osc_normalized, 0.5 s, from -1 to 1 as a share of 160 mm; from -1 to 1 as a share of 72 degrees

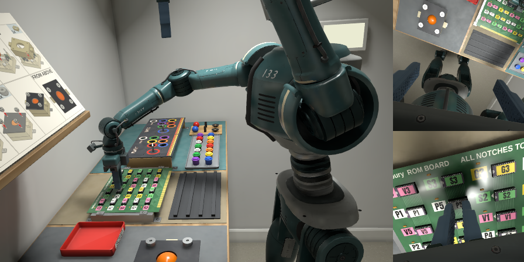R 573 -243 923, 1 1 -100, -14 -99 -1, 13. L 353 0 1438, 0 0 -100, 0 -100 0, 110. Base. Camera 339 830 1482, -5 -94 -34, -100 7 -7

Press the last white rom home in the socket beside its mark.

[0.002, 0.000, -0.169, -0.007, -0.001, -0.007, 0.77, 0.000, 0.000, 0.000, 0.000, 0.000, 0.000, -1.00, 0.000, 0.000, 0.000]
